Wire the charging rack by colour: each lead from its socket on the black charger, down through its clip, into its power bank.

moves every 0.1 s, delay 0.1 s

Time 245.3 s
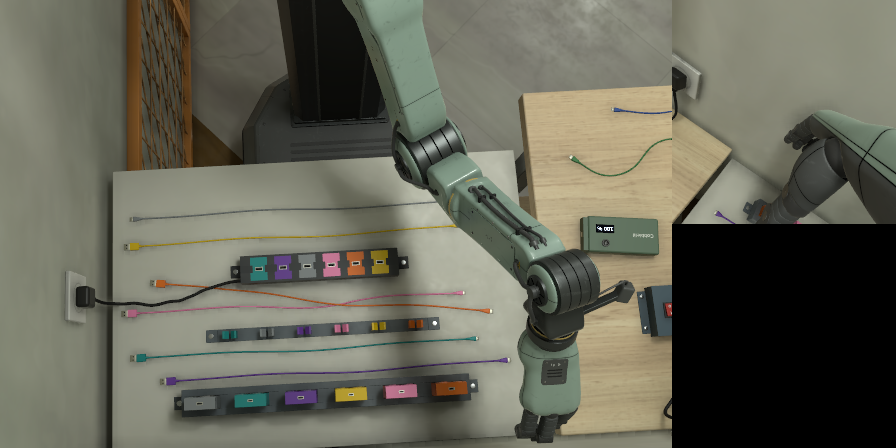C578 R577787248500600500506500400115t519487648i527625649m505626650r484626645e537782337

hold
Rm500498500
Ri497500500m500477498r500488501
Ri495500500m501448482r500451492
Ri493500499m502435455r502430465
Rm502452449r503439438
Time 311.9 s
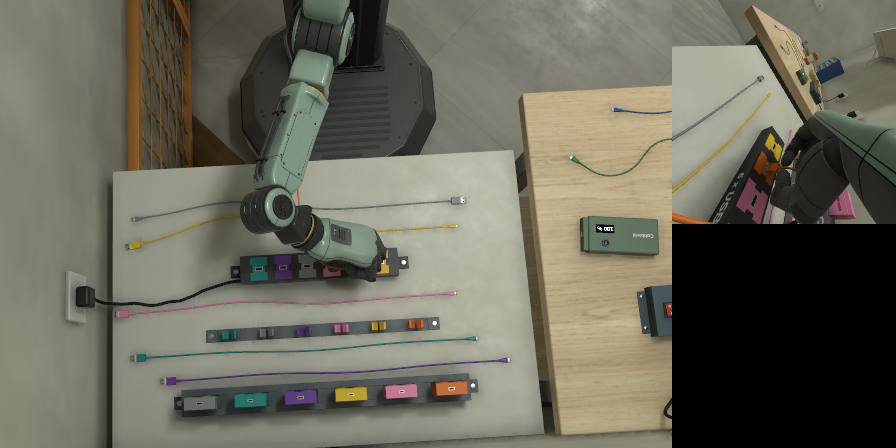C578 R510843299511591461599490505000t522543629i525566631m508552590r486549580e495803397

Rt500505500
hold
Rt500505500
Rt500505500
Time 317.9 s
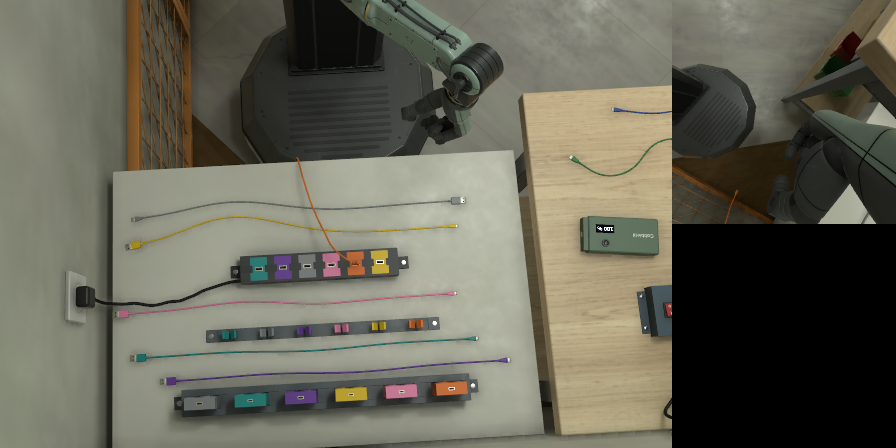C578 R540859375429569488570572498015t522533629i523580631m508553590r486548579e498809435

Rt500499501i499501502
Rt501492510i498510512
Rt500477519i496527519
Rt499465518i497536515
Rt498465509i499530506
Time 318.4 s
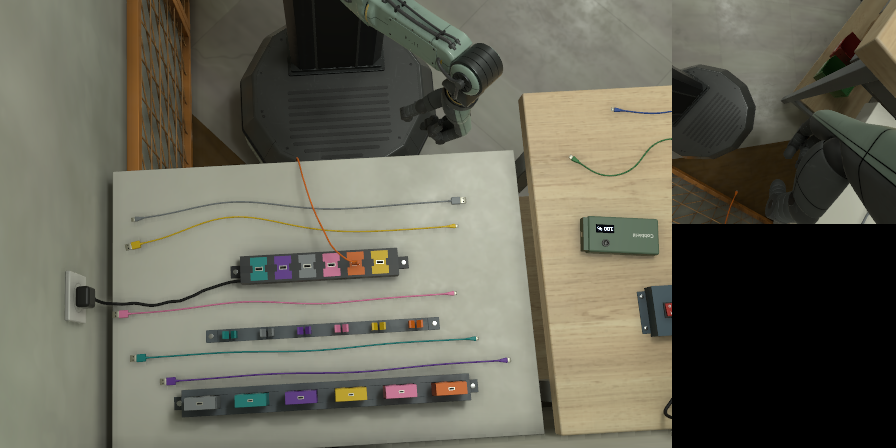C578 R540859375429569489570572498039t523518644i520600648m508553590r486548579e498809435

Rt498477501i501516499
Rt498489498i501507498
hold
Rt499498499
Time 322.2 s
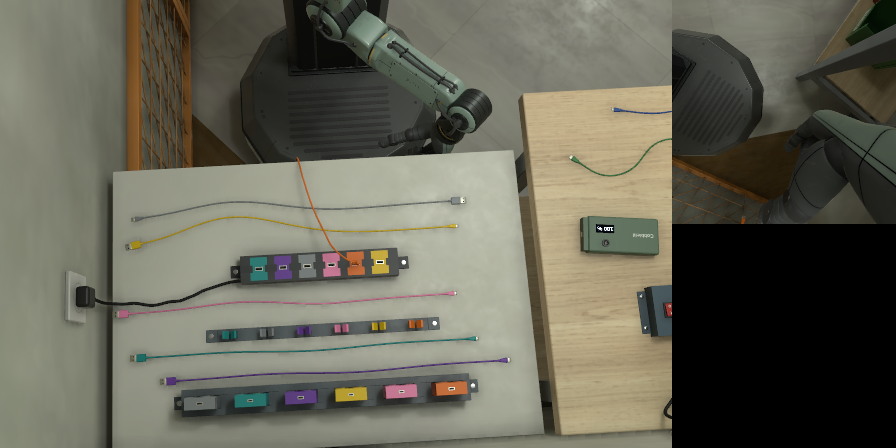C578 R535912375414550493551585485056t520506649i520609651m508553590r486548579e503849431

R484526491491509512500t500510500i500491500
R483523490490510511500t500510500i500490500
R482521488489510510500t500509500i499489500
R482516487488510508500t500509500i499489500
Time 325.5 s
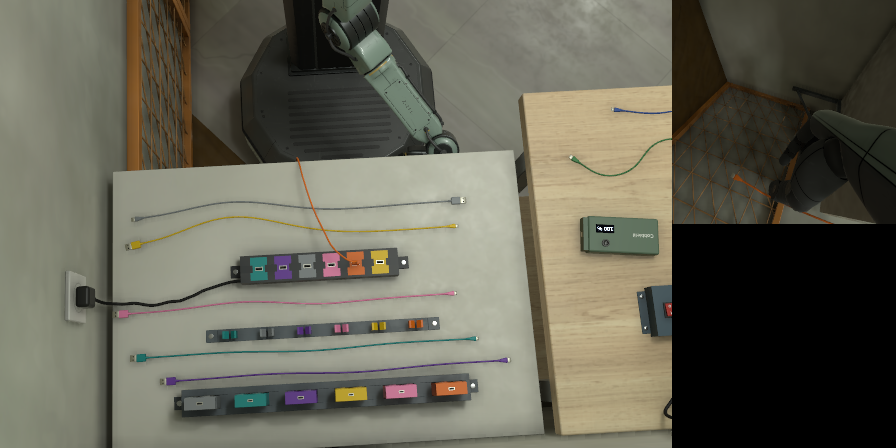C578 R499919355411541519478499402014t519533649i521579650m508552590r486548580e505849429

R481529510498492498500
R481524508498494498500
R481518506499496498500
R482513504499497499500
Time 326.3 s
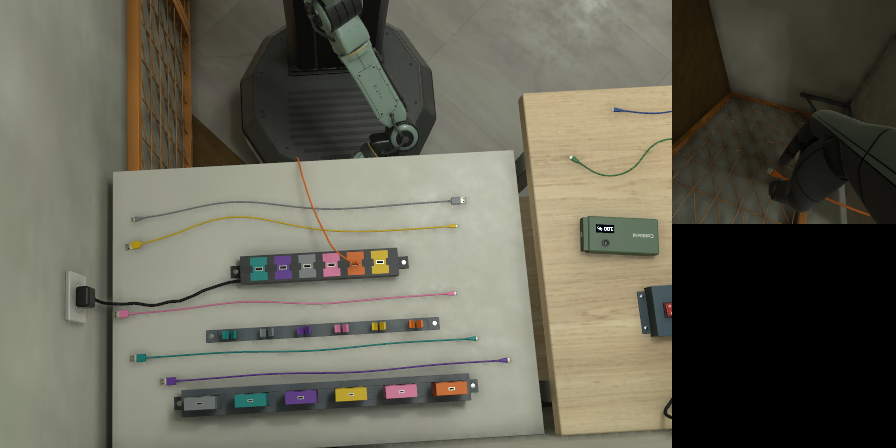C578 R484933359410543509488496401014t519533649i521579650m508552590r486548580e499849437

R495500500
hold
hold
hold
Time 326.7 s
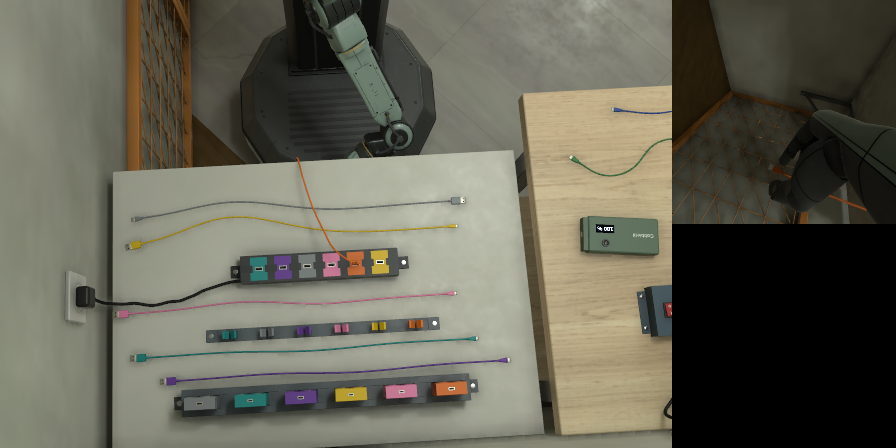C578 R482933359410543509488496401013t519533649i521578650m508552590r486548580e498849438

Rt500504500i500497500
R501500500t500506500i500496500
R502500500i500496500
Rt500505500i500496500
R501499500t500504500i501496500
Rt500504500i501496500
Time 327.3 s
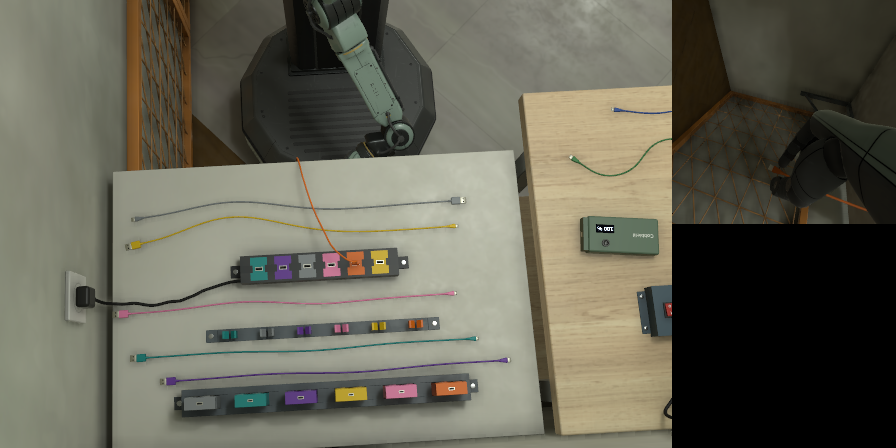C578 R483933359410543509488496401005t520539649i521574650m508552589r486548580e498849438

Rt500504500i501496500
Rt500504500i500496500
Rt500504500i500496500
Rt500504500i500496500
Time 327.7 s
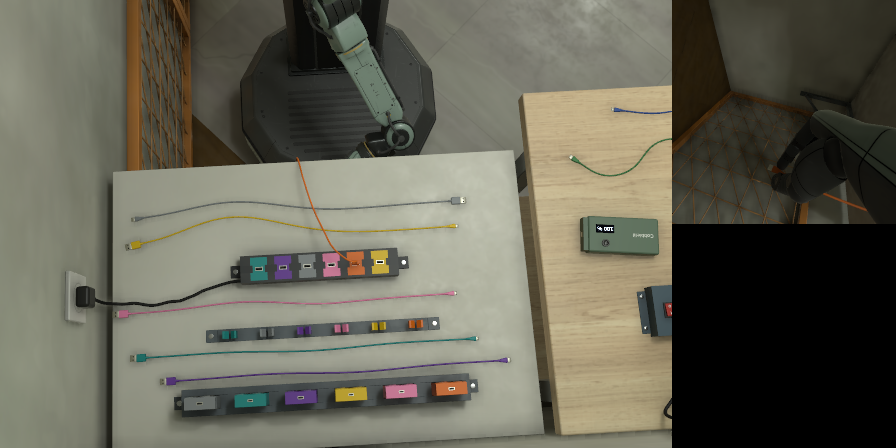C578 R483933359410543509488496401000t520544649i522569650m508552590r486548580e498849438

Rt500501500i500498500
Rt500505498i501494498m500500499r500500499
Rt501509496i502490496m500500496r500500496
Rt501511496i502489496
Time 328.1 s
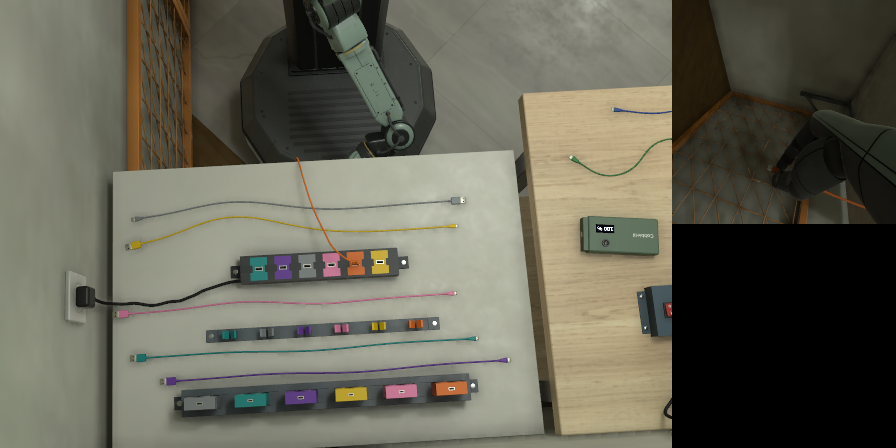C578 R483933359410543509488496401000t520546649i522567650m508552589r486548580e498849438

Rt501511496i502489496m500500496r500500496
Rt501511497m500500496r500500497
Ri502489496m500500496r500500497
Rt501512497m500500496r500500497
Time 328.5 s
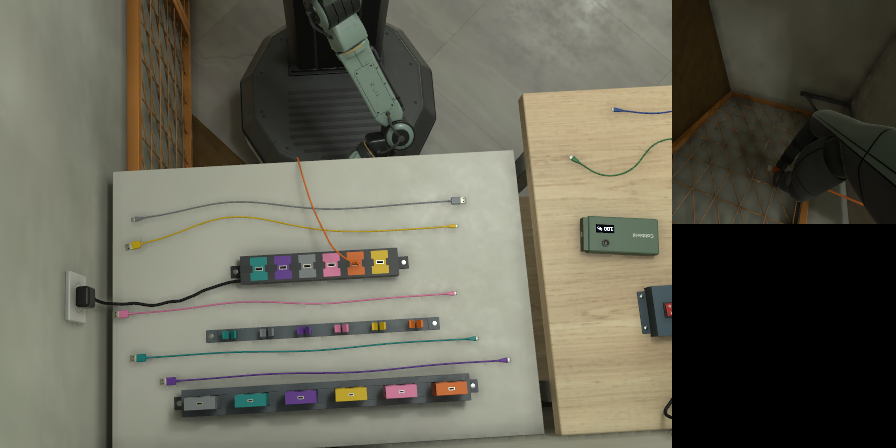C578 R483933359410543509488496401000t520547648i522566650m508553583r486548574e498849438

R501499500i502488496m500500496r500501497
R505493497500501499500t502513496m500500496r500501497
R511484494499503497500i502486495m500500497r500501497
R521470491498506495500t502513495m500501497r500501497
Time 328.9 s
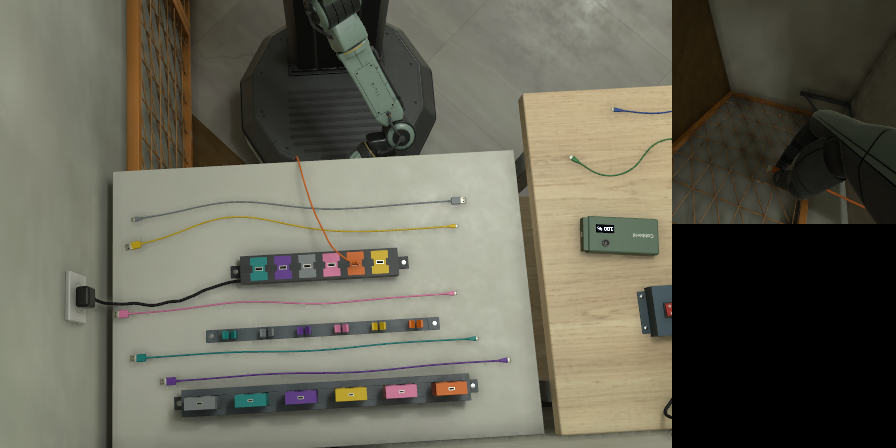C578 R486929358411545510486495401000t520547648i523567650m508553578r486549570e498849438

R529460491497508492500t502515495i502485494
R537459498496511489500i502484494m500501498r500501498
R541464508495513488500r500502499
R546476518493511487500
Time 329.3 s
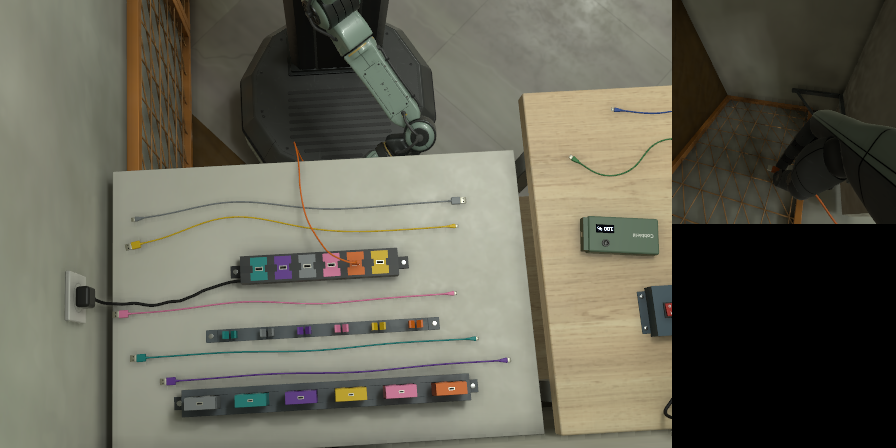C578 R502913358422560519471492405000t519547648i522567650m508554576r486551568e498849437

R550487524491507486500t502515494
R554490524489502484500
R555489521489498484500
R555483518490494483500
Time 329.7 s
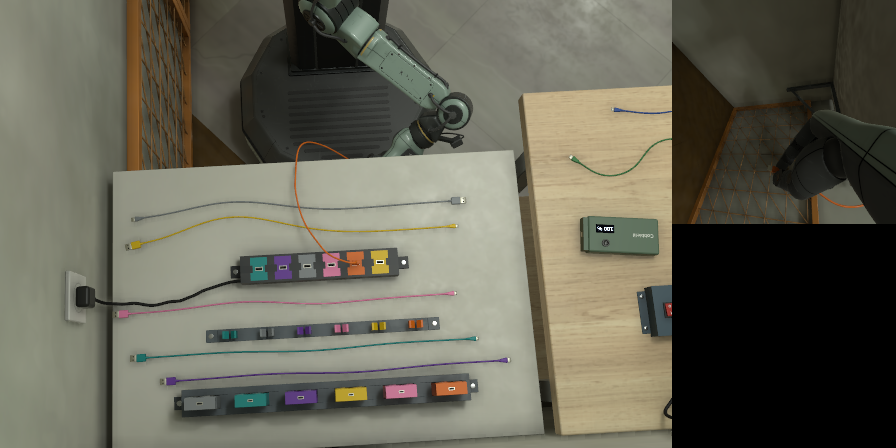C578 R523909366437576512465485407000t519548648i522566650m508554576r486552568e496849435

R554476516491492481500
R551468515493491481500
R548462514495491481500
R542456512496492480500
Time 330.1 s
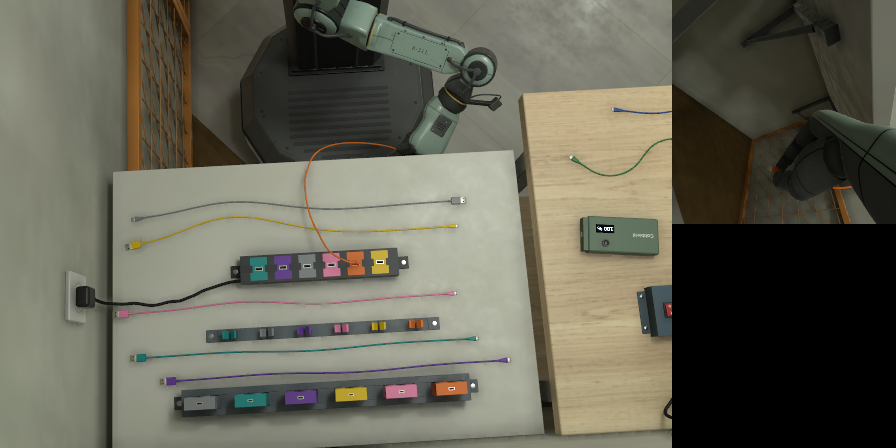C578 R550895373463592492474481405000t519548648i522566650m508554576r486552568e493848434

R536451509496494480500
R527446503495497481500
R518443497494499481500
R506445489494503483500
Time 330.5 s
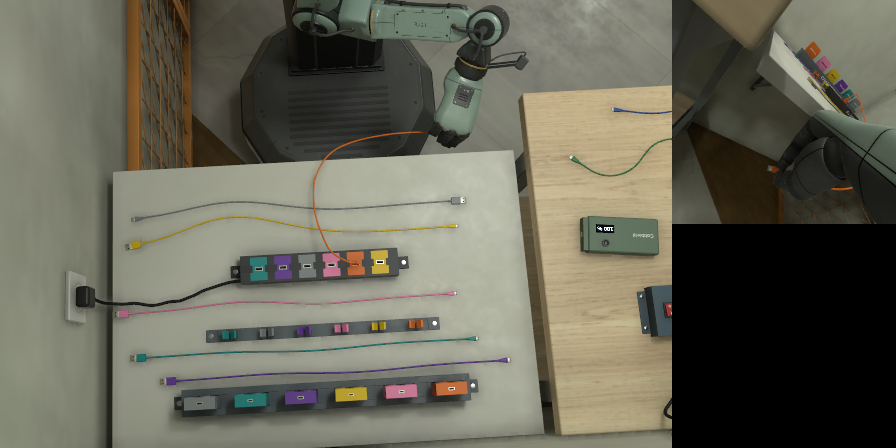C578 R562875375488598484475481405000t519547648i522566650m508554576r486552568e492848433

R497450482494506486500
R493463482495507490500
R493476486496506494500
R495488492497503497500
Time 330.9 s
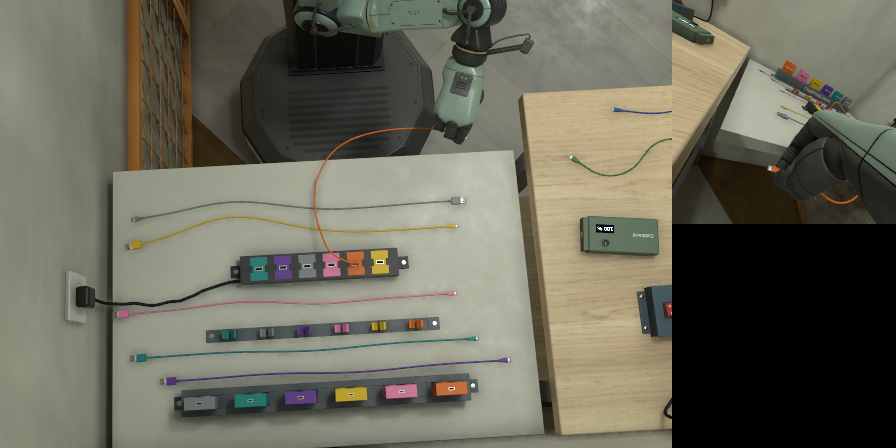C578 R562856368505597477464480409000t519547648i522566650m508554576r486552568e494849433

hold
hold
hold
R500498500
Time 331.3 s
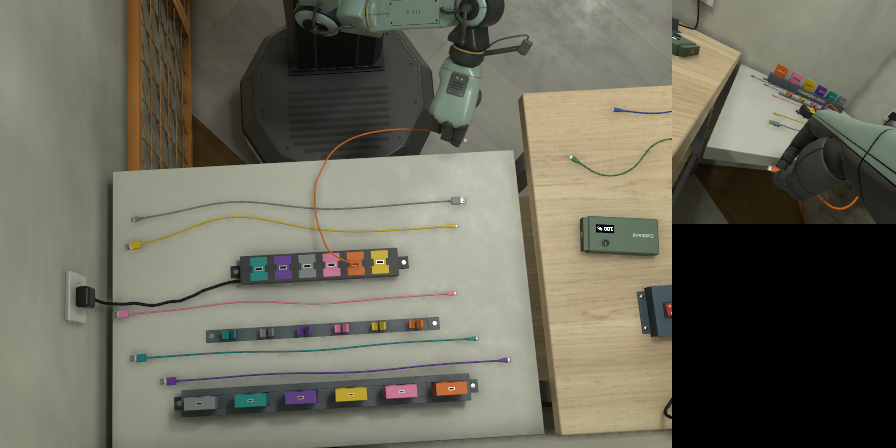C578 R561854367506597475462479410000t519547648i522566650m508554576r486552568e494849434

R500492500e501492500
R500484500e501483500
R500480500e500479500
R500481500e500479500
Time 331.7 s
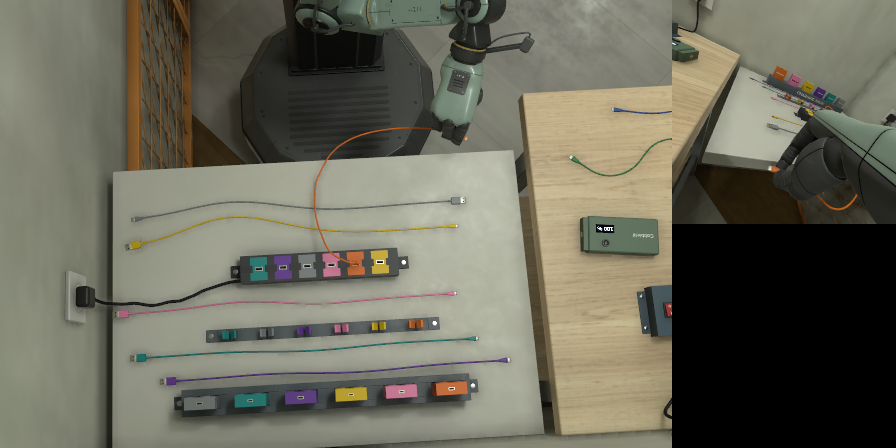C578 R561848367506597475462479410000t519547648i522566650m508554576r486552568e494843434

R500486500e499483500
hold
hold
hold
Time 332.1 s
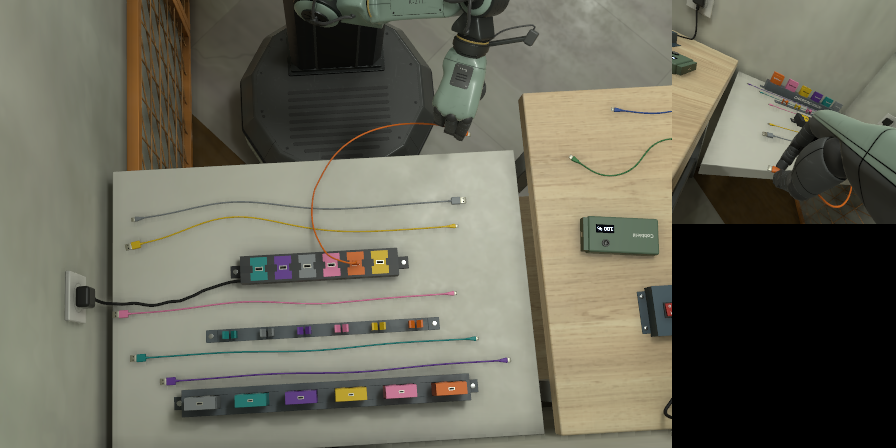C578 R561844367506597475462479410000t519547648i522566650m508554576r486552568e494839434

hold
hold
R494495494499503499500
R487490487498507497500
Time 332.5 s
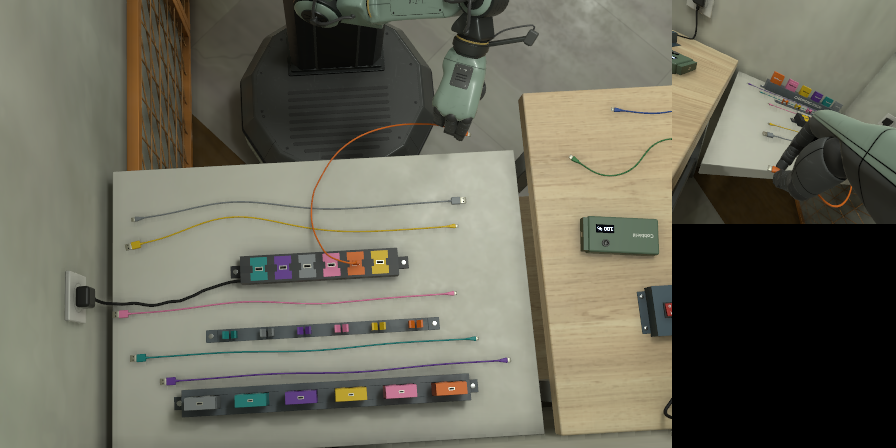C578 R560843366506596474461478411000t519547648i522566650m508554576r486552568e494839434

R476485478497512496500
R465482470495517495500
R456484467494521494500
R451487466493523495500
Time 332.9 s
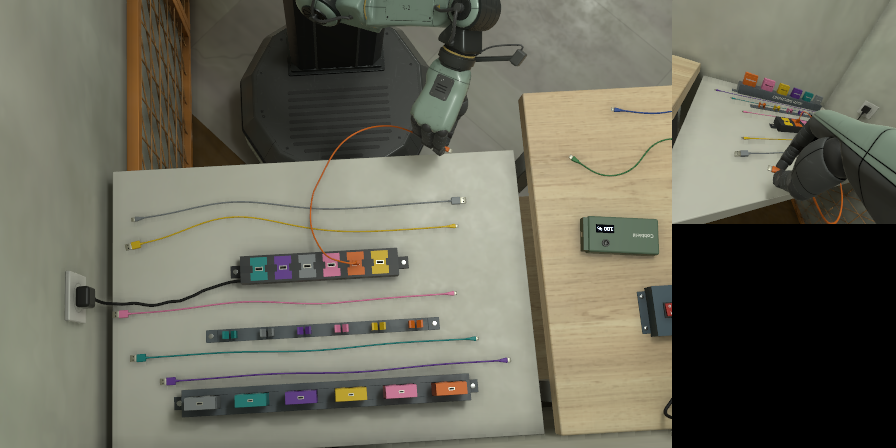C578 R546837353507594467439478424000t519547648i522566650m508554576r486552568e496839435

R450491467493524494500
R452496468492525492500
R461498469490524489500
R474498468488523486500
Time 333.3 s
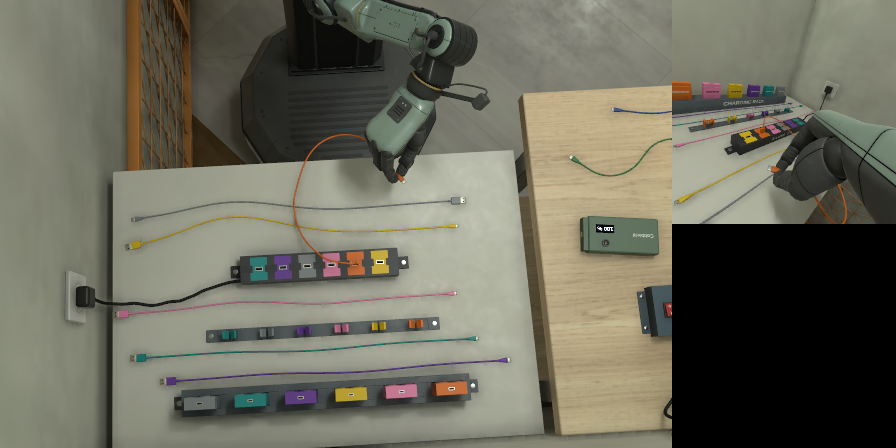C578 R524834337506588452411483458000t519547648i522566650m508554576r486552568e499839436

R496495464486521485500
R516493460485519485500
R525493456487517490500
R526493452490517496500
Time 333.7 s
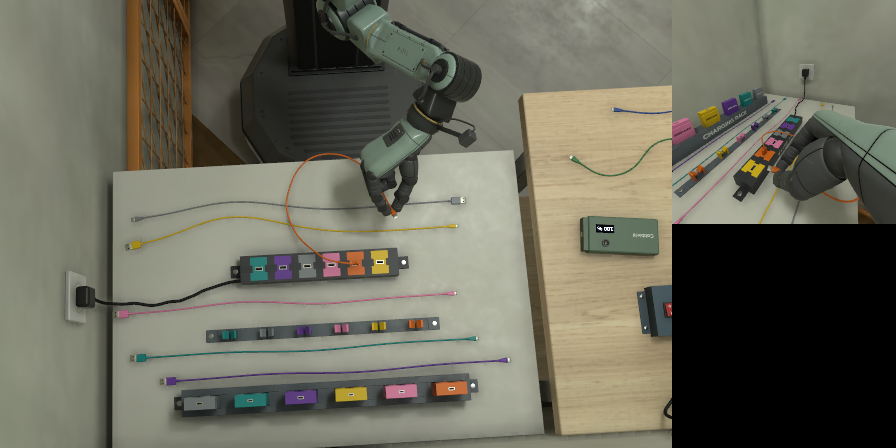C578 R529831321507576435401495484000t519547648i522566650m508554576r486552568e510839422

R521497450493515499500
R514502449496512501500
R509507448498509502500
R509513447500505501500
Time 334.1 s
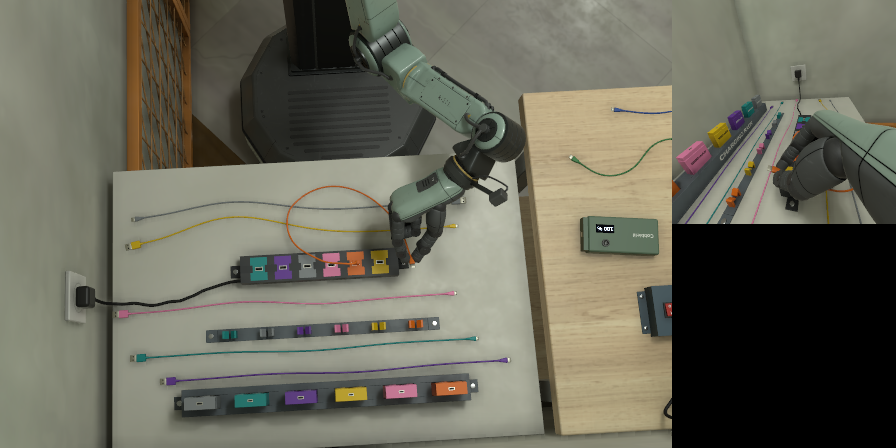C578 R535831297492571430400493504000t519547648i522566650m508554576r486552568e525833402

R509520448501502499500
R507522453
R505521461500499498500
R502517470
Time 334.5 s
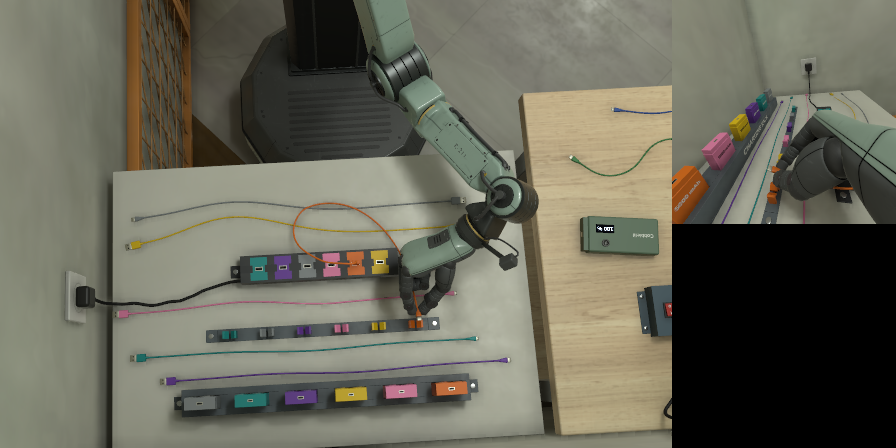C578 R538841275492572431400495507000t519547648i522566650m508554576r486552568e530826388

R501513479
R501508488
R500504495
R500501499
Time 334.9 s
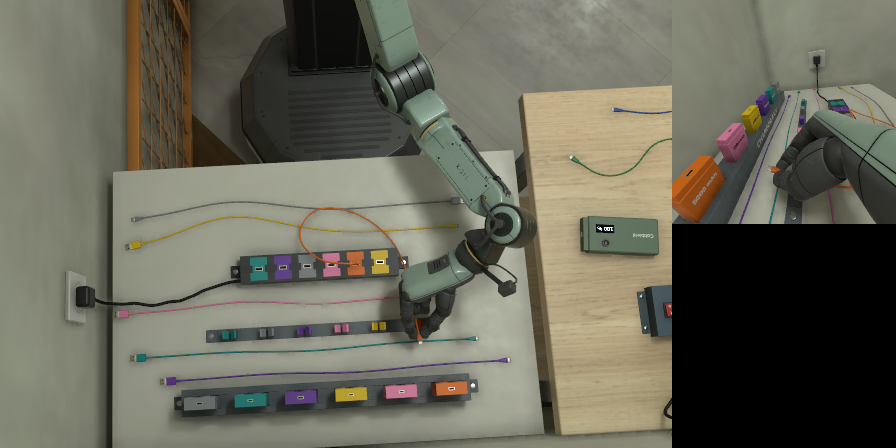C578 R539844270492572431400495506000t519547648i522566650m508554576r486552568e531823384

hold
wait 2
Rr499499502
Rr499499503
hold
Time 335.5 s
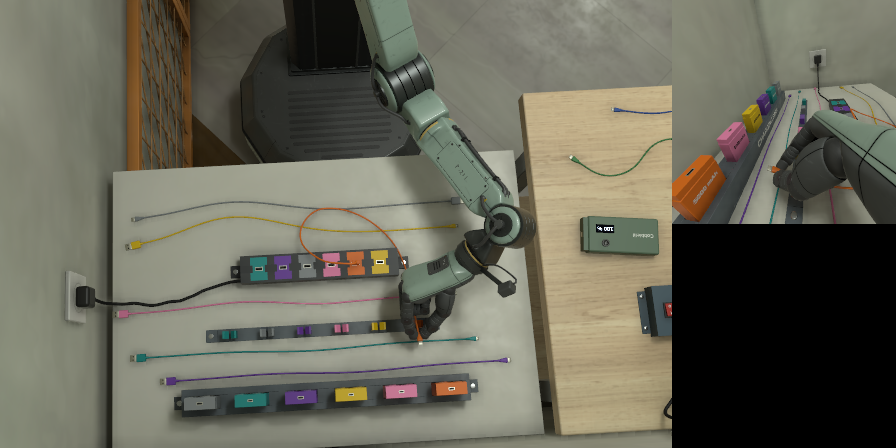C578 R539844270493572431400495506000t519547648i522566650m508554576r486551570e531824384

Rr499499503
Rr499499503
Rr499500503
Rr499500503
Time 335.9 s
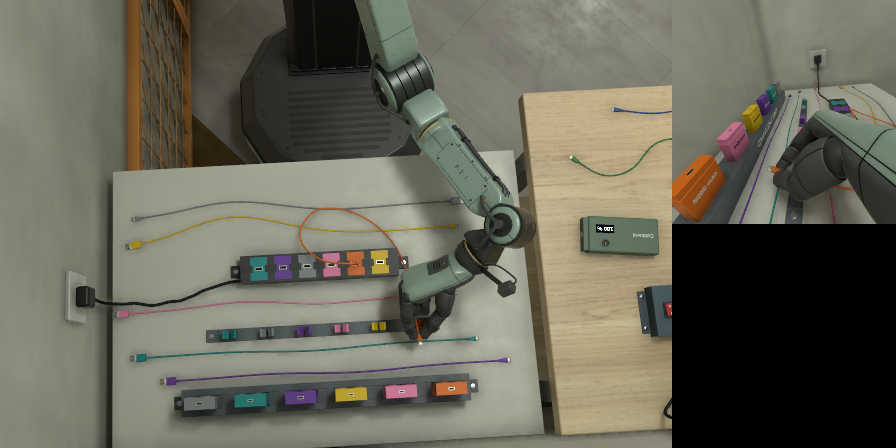C578 R539844270493572431400495506000t519547648i522566650m508554576r485550573e531824384

Rr499500504
hold
Rr500500504
Rr501500504
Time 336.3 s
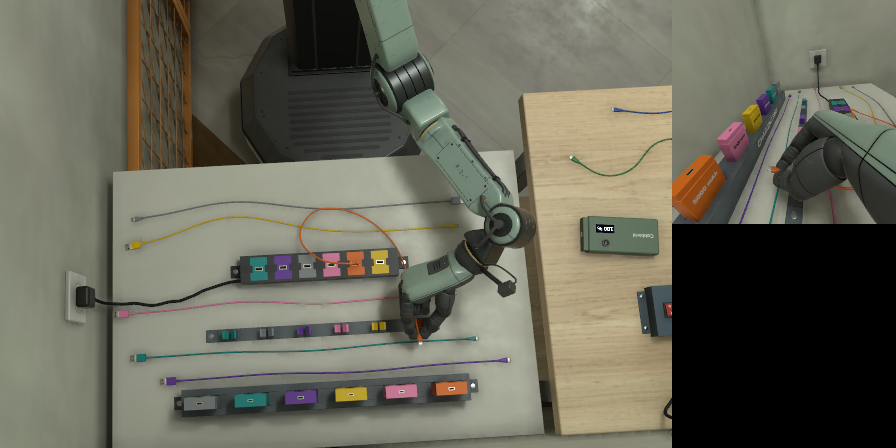C578 R539844270493572431400495506000t519547648i522566650m508554576r484550578e531824384

hold
Rr501497499
Rr501501504
Rr500501504
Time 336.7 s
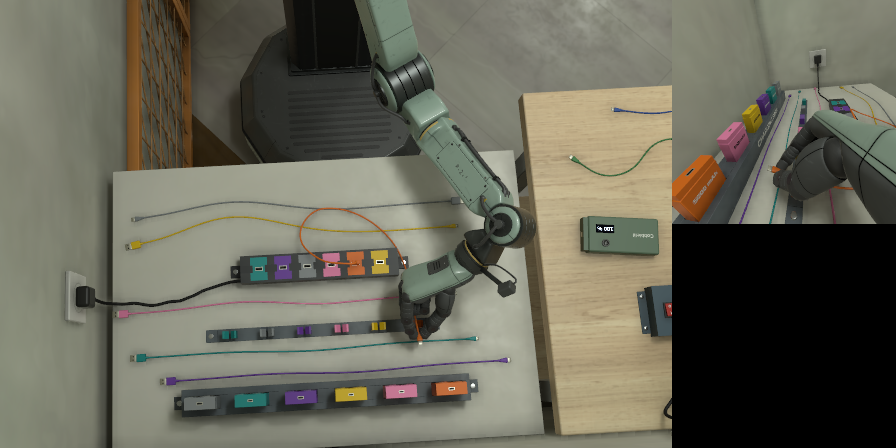C578 R539844270493572431400495506000t519547648i522566650m508554576r485549581e531824384

Rr499500504
Rr499501504
Rr499501504
Rr500501504
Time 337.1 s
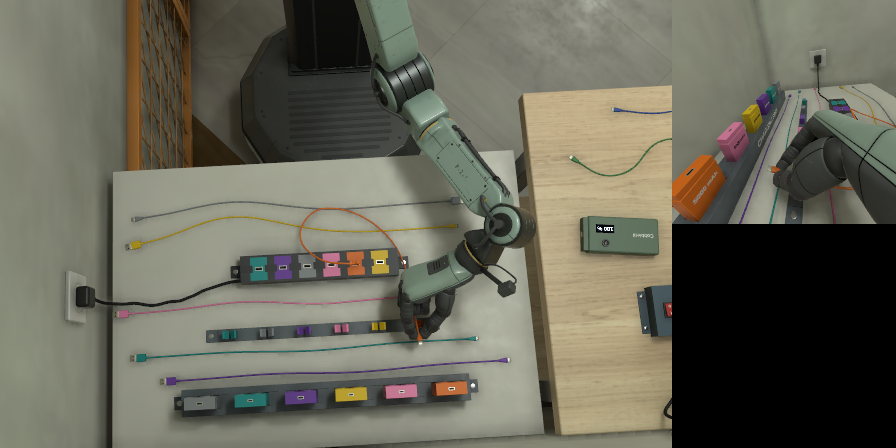C578 R539844270493572431400495506000t519547648i522566650m508554576r484551587e531824384

Rr500501504
Rr501501504
Rr500501504
Rr500502504
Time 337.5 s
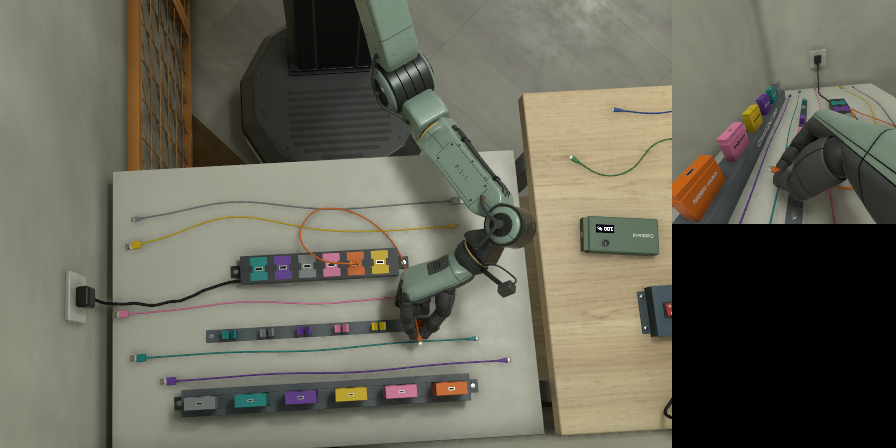C578 R539844270493572431400495506000t519547648i522566650m508554576r485552591e531824384

Rr500502504
Rr500502504
Rr501497500
Rr501498501
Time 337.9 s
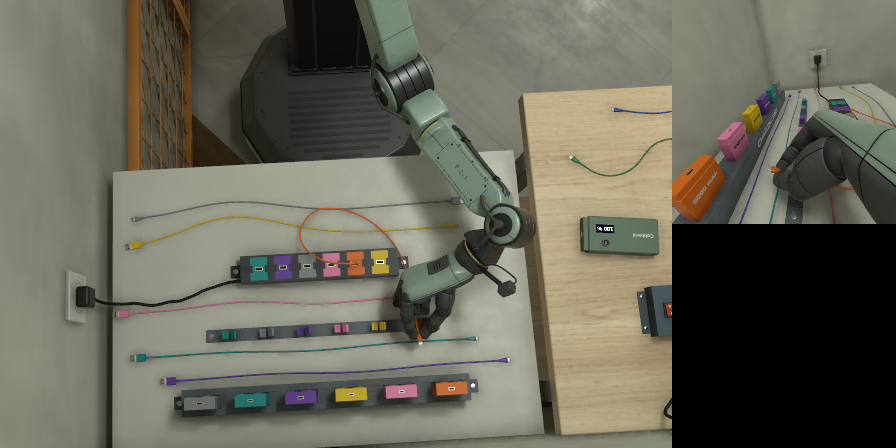C578 R539844270493572431400495506000t519547648i522566650m508554576r485553595e531824384

Rr500502504
Rr500502504
Rr500502504
Rr500502504
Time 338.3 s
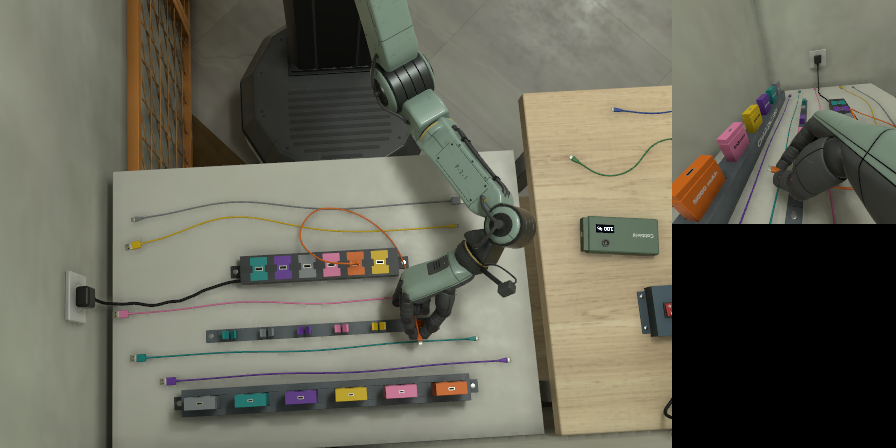C578 R539844270493572431400495506000t519547648i522566650m508554576r485553599e531824384

Rr500502504
Rr500503504
hold
hold
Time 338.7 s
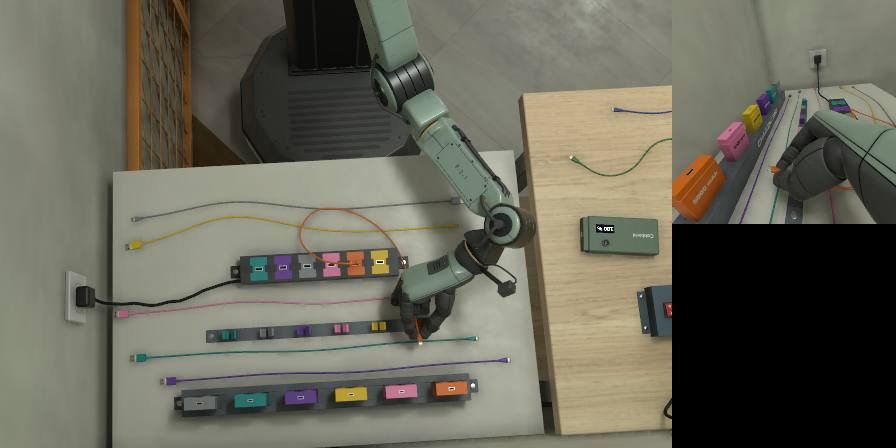C578 R539844270493572431400495506000t519547648i522566650m508554576r485556603e531824384

R500504499500501500500
R500508499499502501500
R500511498498502501500
R501512498498502500500
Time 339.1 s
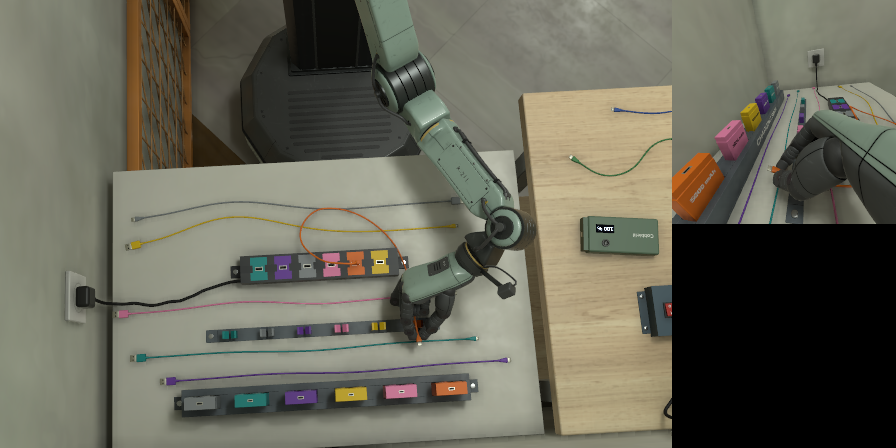C578 R539848269490570430401494509000t519547648i522566650m508554576r485557604e532823383

R501509498499502500500
R500507498
R499506498
R499505499
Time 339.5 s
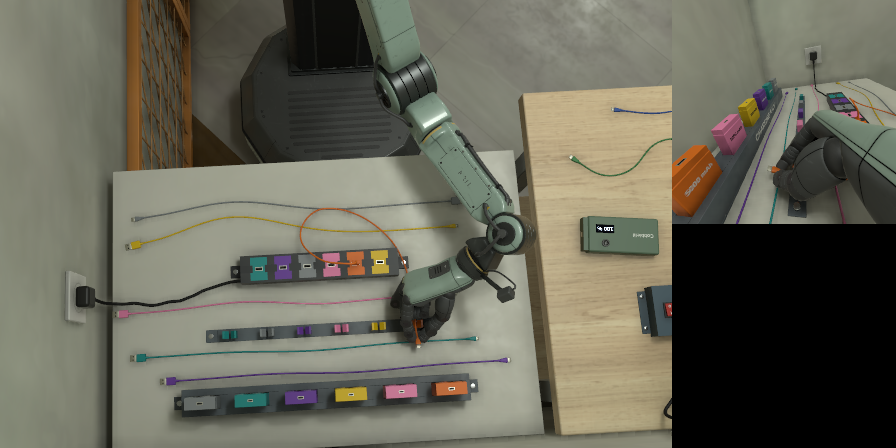C578 R539851268489570429401494510000t519547648i522566650m508554576r485557604e532823382

R500503499
R501503498
R502502498
hold
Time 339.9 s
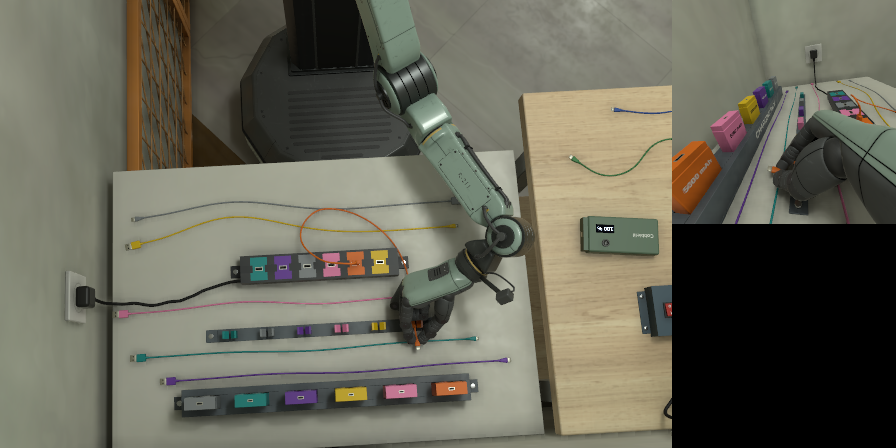C578 R539852268489570429401494510000t519548648i522566650m508554576r485557604e533822382

R501501499
hold
R500501500
hold
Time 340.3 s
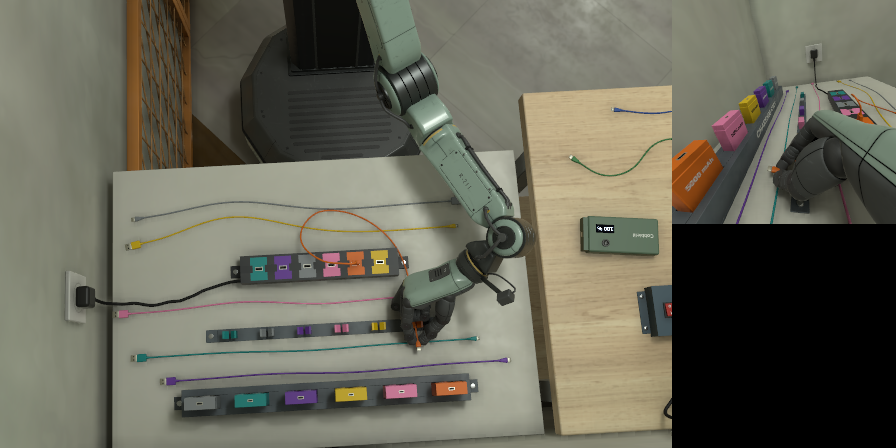C578 R539852267489570429401494510000t519548648i522567650m508554576r485557604e533822382

Rt501500500i500498499m500498514r501494488
R501501500t501506498i501492497m500498512r502492476
R502500499502499500500t501512496i502486495m500500505
R503500499503498500500t501515495i503483494m500500496
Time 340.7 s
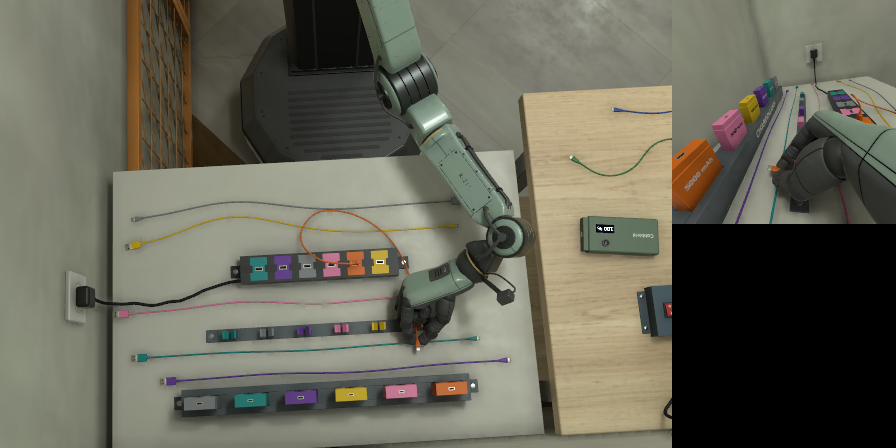C578 R540852267490571431401494509000t520547648i522567650m508552585r487549581e533822381

R503500499504498499500m500500496r500500496
R503499498506498499500m500500496r500500496
R502499497509497500500m500500496
R503499497510496500500r500500496
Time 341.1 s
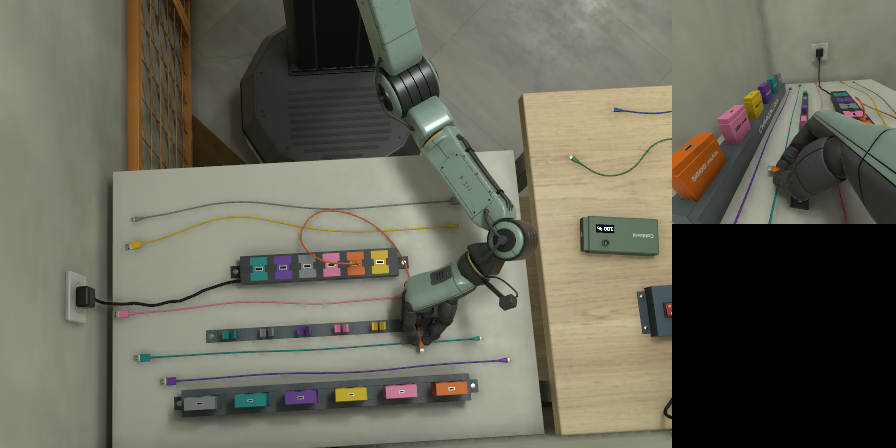C578 R541852267493578438400494504000t520548648i522567650m508552580r487549577e533820379

R504499496509496499500m500500497r500500497
R504499494507495500500m500501497r500500497
R505499491505494500500r500500497
R507498489503494500500
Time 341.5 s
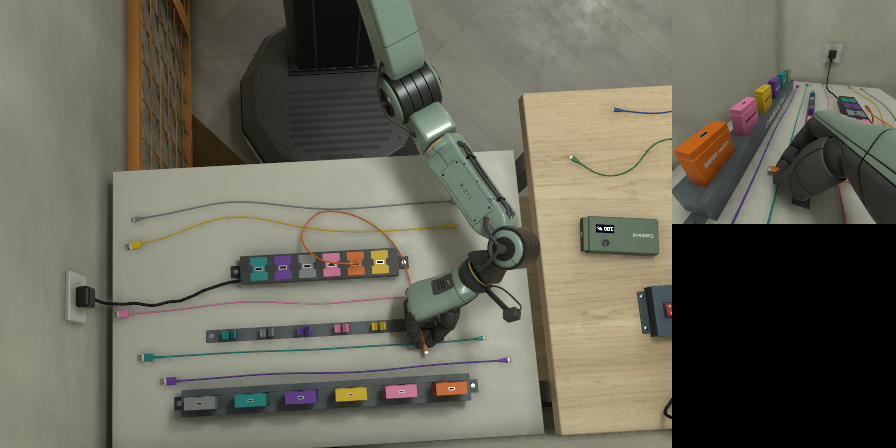C578 R543852264498584446400495496000t519548648i522567650m508553576r487549573e534818376

R508497489502494500500m500501499r500501497
R510494488501494500500
R512489489500495500500r500501497
R513480495499496500500
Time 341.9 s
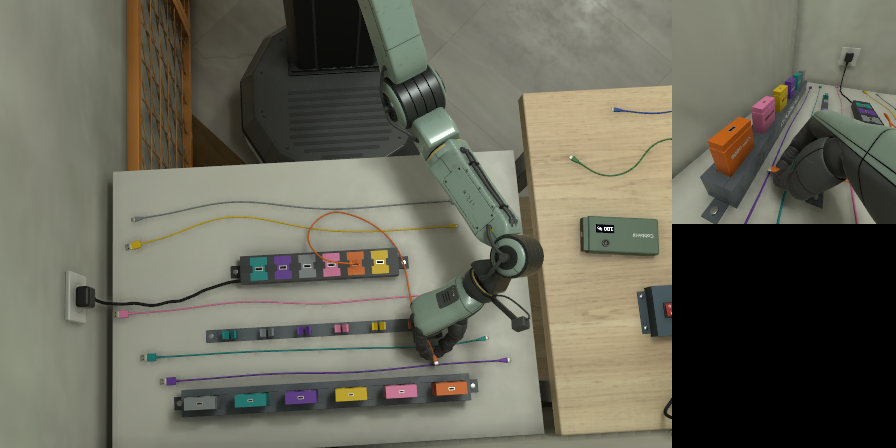C578 R548849260502585447401495488000t519548648i522567650m508554576r487550570e536815372

R512471501498498500500r499501497
R510467504498496501500
R507467505499493503500
R503472503500485508500
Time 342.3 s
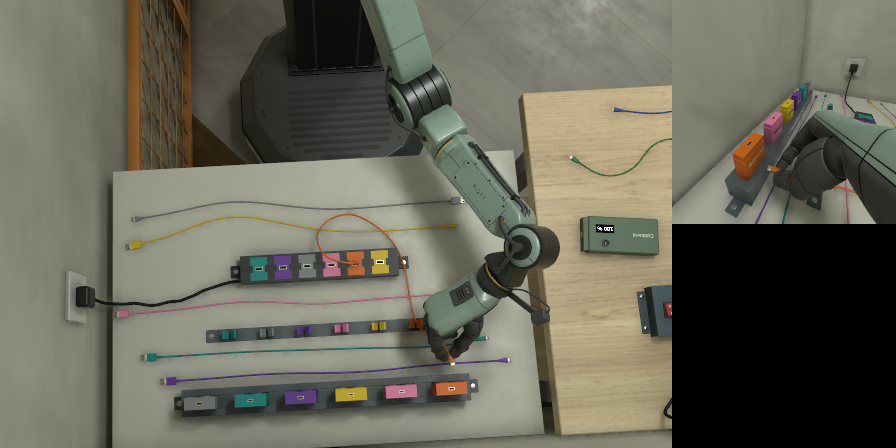C578 R552835261504584445402492481000t519548648i522567650m508554576r486551567e537815373

R499476500501477513500
R496478500500474517500
R496478501499474518500
R496479501498474518500
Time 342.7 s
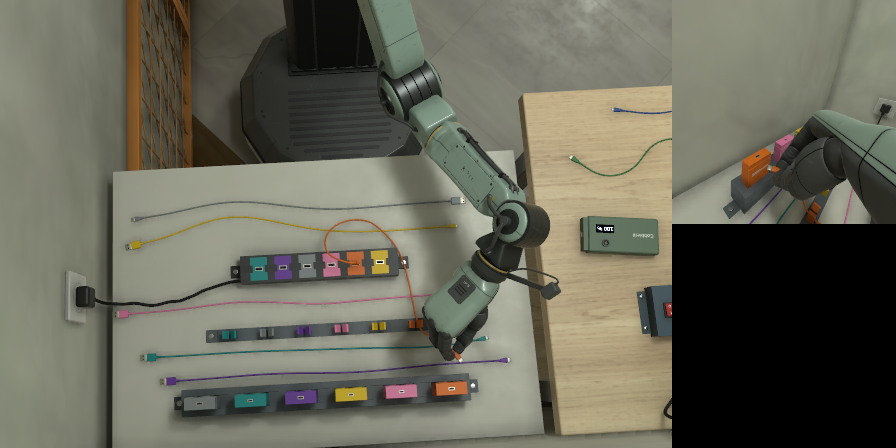C578 R551824261503585448424468443000t519548648i522567650m508554576r486551567e532821379

R496480501498475518500
R497481500498475519500
R498480499498475519500
R499480499497476518500
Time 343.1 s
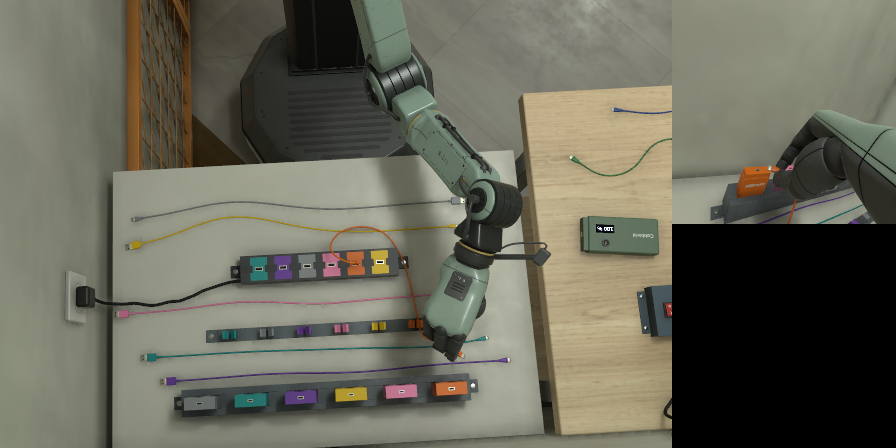C578 R550816261499585447457452424000t519548648i522567650m508554576r486551567e526825384

R500480499496476518500
R500480498496477518500
R500480497495478518500
R502481496493478519500
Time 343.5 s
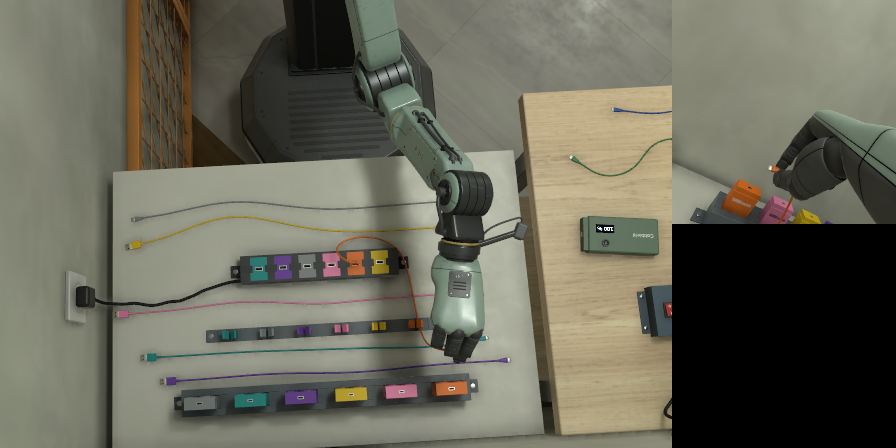C578 R550805260495579439507440420000t519548648i522567650m508554576r486551567e522826385

R502482495492479519500
R502485494491481518500
R502489493491482518500
R502495491491482518500
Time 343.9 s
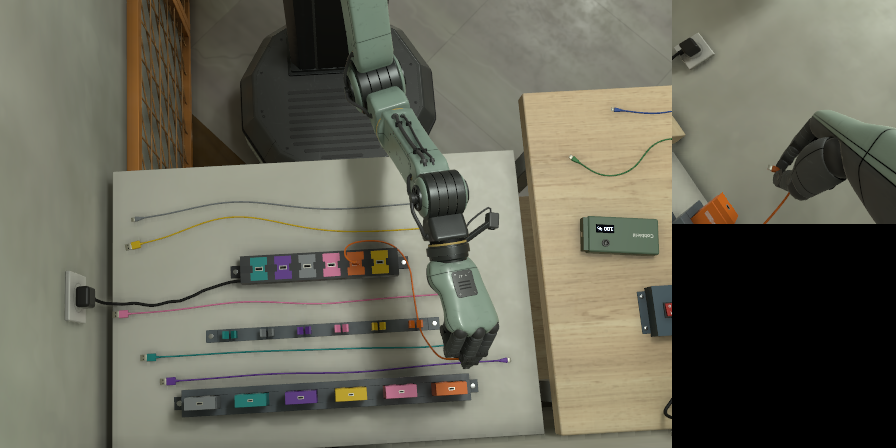C578 R551799257493570429542438434000t519548648i522567650m508554576r486551567e518826383

R501500489492483518500
R501504488492483517500
R500508488492484517500
R499511489493484516500
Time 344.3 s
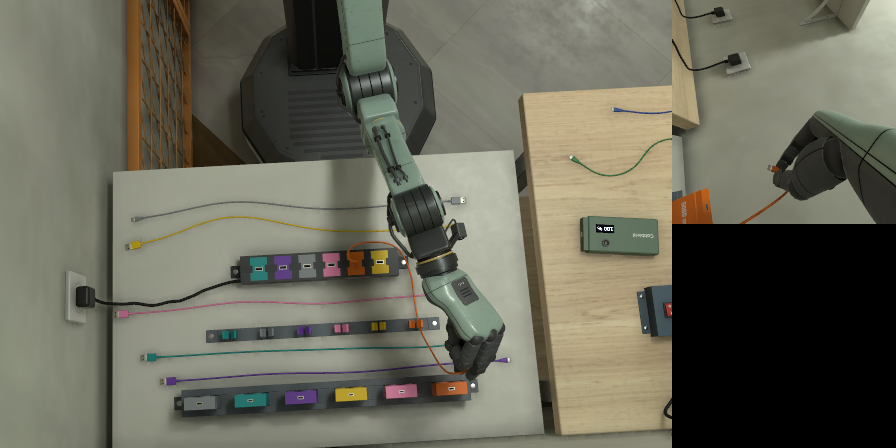C578 R552801251495558419575448458000t519548648i522567650m508554576r486551567e514825380

R499514490493484516500
R498517491492485516500
R498519493492485515500
R498519495491485515500
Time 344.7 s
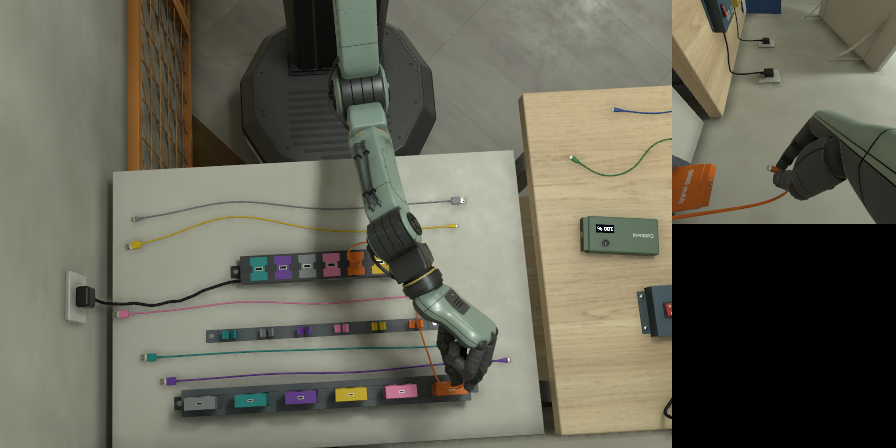C578 R551808247502547412592465483000t519548648i522566650m508554576r486551567e511824378

R497520496489485515500
R496521497488486515500
R496523498490490512500
R498526500494494507500
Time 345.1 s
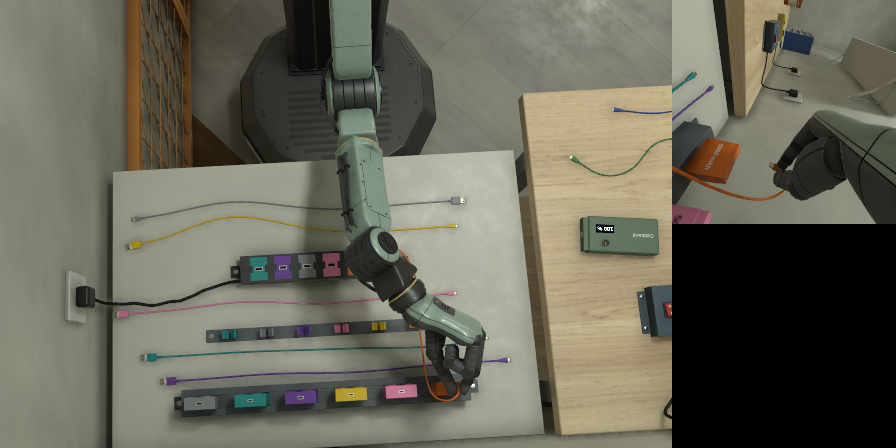C578 R550816246510535407598482503000t519548648i522566650m508554576r486551567e508824377

R499526500497497503500
R500522500
R500513500
R500505500
